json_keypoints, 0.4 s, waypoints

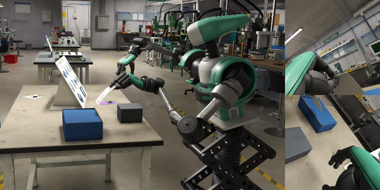R 447 -311 188, 1 0 -100, 89 46 1, 45, tips 15 17 124, 24 77 126, 6 77 125, -10 40 66, -21 39 60. L 571 -15 199, 89 3 -46, -44 -23 -87, 0, tips 15 -42 123, 17 -52 125, 6 -45 63, -10 -43 56, -22 -42 51. Base. Camera 832 1553 494, -24 -95 -20, -97 24 3
{"right": {"points": [446.2, -311.7, 308.4, 417.9, -326.4, 188.2, 475.9, -296.1, 188.6], "thumb": [15.1, 16.6, 124.3], "index": [23.8, 77.4, 125.7], "middle": [6.4, 76.8, 125.1], "ring": [-9.7, 40.5, 66.1], "little": [-21.4, 39.0, 60.1]}, "left": {"points": [464.8, -18.1, 254.4, 566.7, -17.0, 190.3, 575.6, -12.3, 207.6], "thumb": [15.0, -42.0, 123.4], "index": [16.5, -52.1, 125.3], "middle": [6.3, -44.8, 62.9], "ring": [-10.5, -43.0, 56.0], "little": [-21.9, -41.8, 50.9]}, "base": [0.0, 0.0, 0.000]}

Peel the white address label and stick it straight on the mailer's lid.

{"right": {"points": [445.6, -311.7, 308.7, 417.2, -326.4, 188.5, 475.5, -296.1, 188.9], "thumb": [15.2, 16.7, 124.3], "middle": [6.4, 77.7, 125.1], "ring": [-9.8, 40.0, 65.3], "little": [-20.9, 38.9, 59.5]}, "left": {"points": [464.2, -18.0, 254.6, 566.2, -16.9, 190.6, 575.0, -12.3, 208.0], "thumb": [17.9, -53.1, 119.5], "index": [18.5, -39.6, 120.2], "middle": [6.3, -44.8, 62.8], "ring": [-10.7, -43.3, 55.9], "little": [-21.4, -41.6, 51.1]}, "base": [62.9, 8.8, 0.000]}
